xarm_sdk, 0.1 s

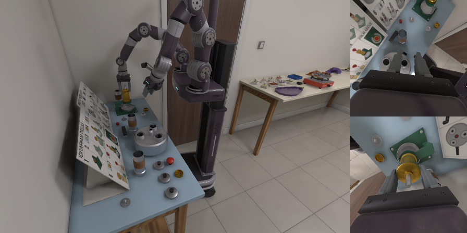R 496 -252 183, 0 0 -100, 100 -9 0, 59. L 338 156 318, 34 -45 -82, -80 -59 0, 34. Base. Camera 376 1037 690, -19 -84 -52, -98 21 2
right.set_servo_cartesian([496.1, -251.6, 183.5, -179.7, 0.0, 84.8])
right.set_gripper_position(537)
left.set_servo_cartesian([338.5, 156.4, 317.7, -179.7, -34.5, -53.8])
left.set_gripper_position(310)
base.move(0.0, 0.0, 0.0)

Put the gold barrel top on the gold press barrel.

right.set_servo_cartesian([495.1, -252.4, 182.6, -179.7, 0.0, 68.3])
right.set_gripper_position(405)
left.set_servo_cartesian([338.5, 156.3, 317.7, -179.7, -34.4, -53.8])
base.move(0.0, -0.2, 0.0)
